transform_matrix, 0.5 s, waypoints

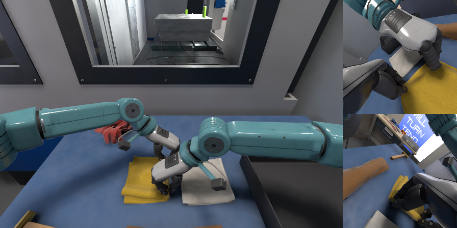R 447 12 28, 0 1 -100, 0 100 1, 0, tips 14 37 125, 21 51 126, 3 52 126. L 550 12 28, 0 0 -100, 0 100 0, 0, tips 16 -36 124, 21 -50 126, 4 -49 125. Base. Head 0 36. Camera 203 -1 468, 81 0 -58, 0 -100 0
right matrix: -1.000 0.003 0.000 0.447 0.003 1.000 0.006 0.012 0.000 0.006 -1.000 0.028; gripper: 0.000; thumb: 0.014 0.037 0.125; index: 0.021 0.051 0.126; middle: 0.003 0.052 0.126
left matrix: -1.000 -0.004 -0.002 0.550 -0.004 1.000 0.001 0.012 0.002 0.001 -1.000 0.028; gripper: 0.000; thumb: 0.016 -0.036 0.124; index: 0.021 -0.050 0.126; middle: 0.004 -0.049 0.125
base: 0.000 0.000 0.000
head: -0.001 0.621

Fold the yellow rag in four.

right matrix: -1.000 0.003 0.000 0.447 0.003 1.000 0.005 0.009 0.000 0.005 -1.000 0.025; thumb: 0.016 0.049 0.119; index: 0.021 0.050 0.124; middle: 0.004 0.056 0.124
left matrix: -1.000 -0.005 0.000 0.550 -0.005 1.000 0.000 0.010 0.000 0.000 -1.000 0.025; thumb: 0.016 -0.045 0.121; index: 0.020 -0.048 0.124; middle: 0.005 -0.055 0.124
